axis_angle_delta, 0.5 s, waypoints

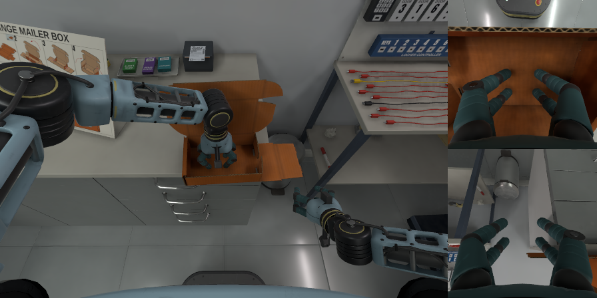R 368 -255 858, 72 5 -69, -6 100 0, 45, tips 18 -30 131, 19 31 131, -19 31 131, -19 -31 131. L 462 18 912, 0 0 -100, -6 100 0, 35, tips 19 26 131, 19 -25 131, -19 -25 131, -19 26 131. Base. Head 0 56. Camera 120 -2 1486, 55 0 -83, 0 -100 0

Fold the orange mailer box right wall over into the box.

right position: 3.4 0.4 3.5; rotation: 0.66 -0.21 0.72 5.7; gripper: 4.5; index: 0.0 0.0 0.0; middle: 0.0 0.0 0.0; ring: 0.0 0.0 0.0
left position: 0.0 0.1 -0.8; rotation: -0.61 0.75 0.25 0.1; gripper: 3.8; thumb: 0.0 0.0 0.0; index: 0.0 -0.3 0.1; middle: 0.0 -0.2 0.1; ring: 0.0 0.0 0.1
base: 0.0 0.0 0.0
